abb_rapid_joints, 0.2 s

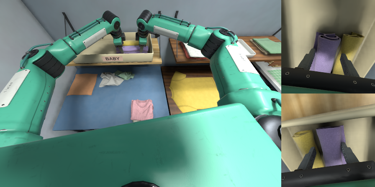R joints 85 27 -85 77 69 -77 -30, 771 -138 371, 36 3 -93, -92 16 -35, 64. L joints 82 11 -79 63 68 -76 -47, 788 3 375, 34 -14 -93, 92 -13 36, 64. Torso joints 793. Base. Camera 124 -13 807, 49 -9 -87, -18 -98 0
T_ROB_R: MoveAbsJ [84.7,26.7,-84.8,76.6,69.5,-76.8,-30.0], vmax, fine, tool0;
T_ROB_R: g_MoveTo 63.5;
T_ROB_L: MoveAbsJ [82.1,11.0,-78.7,63.5,67.8,-76.0,-46.7], vmax, fine, tool0;
T_ROB_L: g_MoveTo 64.3;
Set_torso [792.8];
Set_base [0.0,0.0,0.0];

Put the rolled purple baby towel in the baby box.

T_ROB_R: MoveAbsJ [86.0,26.7,-83.7,76.8,71.4,-79.2,-30.5], vmax, fine, tool0;
T_ROB_L: MoveAbsJ [83.5,11.0,-77.8,63.9,69.1,-78.6,-46.8], vmax, fine, tool0;
Set_base [-0.1,0.0,0.0];
